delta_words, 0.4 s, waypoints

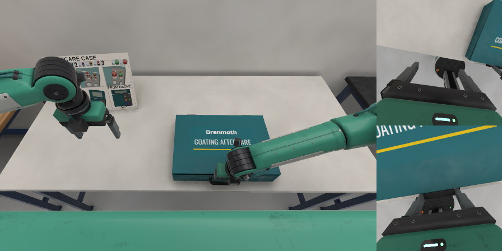R 154 688 241, 0 99 14, 100 0 -1, 80. L -272 452 288, 0 100 0, 100 0 1, 105. Base. Head 0 54. Camera 787, 0 82 58, 100 0 0

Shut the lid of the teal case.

R down 8 near 1 tipaway 0 close 6 L right 0 B500500500
